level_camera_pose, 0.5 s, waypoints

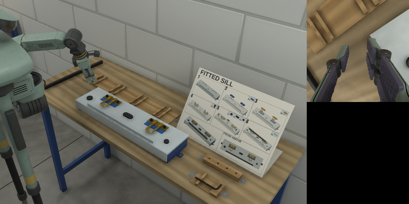R -305 856 1401, 18 95 27, 26 22 -94, 30. Base. Camera 976, 0 59 81, 100 -1 0
R424714600518595527526522406030 B500500500

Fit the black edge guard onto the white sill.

R392717639505590542573525437030
